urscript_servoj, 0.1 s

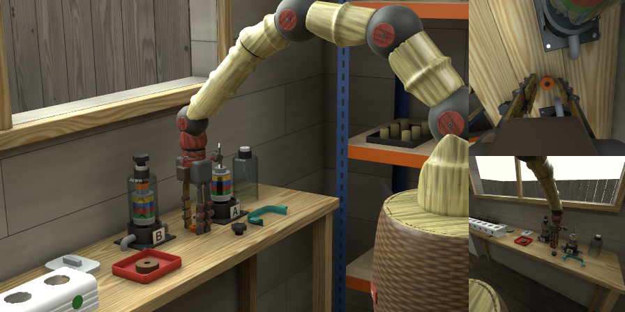R joints 35 41 32 62 0 44 -80, 607 -398 22, 1 0 -100, 71 -71 1, 48. Torso joints 245. Base. Camera 465 1496 695, 2 -97 -25, -100 -1 -2
servoj([0.6052, 0.7221, 0.5539, 1.0878, 0.0019, 0.7647, -1.3896])
rq_move(163)
set_torso([0.245])
set_base([0.000, 0.000, 0.0000])

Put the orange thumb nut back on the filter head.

rq_move(217)
set_base([0.000, 0.000, 0.0001])
